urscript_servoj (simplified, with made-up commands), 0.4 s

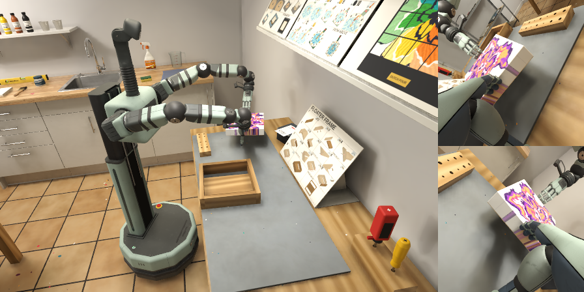R joints 110 -1 35 45 -11 -64 -74, 596 32 121, 0 0 -100, -13 99 0, 81, tips 13 -31 89, 18 111 89, 3 110 91, -11 111 88. L joints 116 37 29 44 44 -82 -145, 555 384 119, -1 -1 -100, -8 100 -1, 81, tips 12 31 89, 18 -111 89, 3 -110 91, -10 -110 88. Torso joints 697. Base. Camera 815 -1125 816, -24 82 -53, 97 25 -7
right: servoj([1.9252, -0.0192, 0.6132, 0.7901, -0.1855, -1.1196, -1.2977])
right: rq_move(0)
right: set_thumb([0.013, -0.031, 0.089])
right: set_index([0.018, 0.111, 0.089])
right: set_middle([0.003, 0.110, 0.091])
right: set_ring([-0.011, 0.111, 0.088])
left: servoj([2.0293, 0.6395, 0.5125, 0.7625, 0.7674, -1.4235, -2.5264])
left: rq_move(0)
left: set_thumb([0.012, 0.031, 0.089])
left: set_index([0.018, -0.111, 0.089])
left: set_middle([0.003, -0.110, 0.091])
left: set_ring([-0.010, -0.110, 0.088])
set_torso([0.697])
set_base([0.000, 0.000, 0.0000])

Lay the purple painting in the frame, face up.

right: servoj([1.9229, -0.0395, 0.6197, 0.7785, -0.1894, -1.1273, -1.2978])
right: set_index([0.018, 0.114, 0.087])
right: set_middle([0.002, 0.125, 0.079])
right: set_ring([-0.011, 0.121, 0.078])
left: servoj([2.0331, 0.6224, 0.5165, 0.7721, 0.7654, -1.4275, -2.5277])
left: set_thumb([0.012, 0.031, 0.088])
left: set_index([0.018, -0.112, 0.088])
left: set_middle([0.003, -0.126, 0.080])
left: set_ring([-0.012, -0.123, 0.077])
set_base([0.000, -0.071, 0.0315])
